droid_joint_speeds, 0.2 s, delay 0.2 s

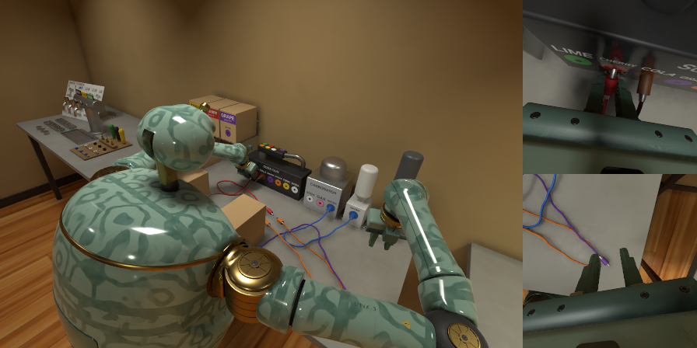R joints 103 77 -73 111 128 -111 49, 492 -392 203, 24 8 -97, 35 -94 0, 30. L joints 103 32 -110 65 88 -52 58, 747 266 50, 56 1 -83, -1 -100 -1, 17. Torso joints 222. Base. Camera -142 -419 732, 70 50 -51, 60 -80 4

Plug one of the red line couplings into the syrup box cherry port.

[0.00, 0.00, 0.00, 0.00, 0.00, 0.00, 0.00, 0.72, 0.01, 0.00, 0.01, 0.00, 0.01, -0.02, 0.00, 1.00, 0.000, 0.001, 0.000, 0.00]
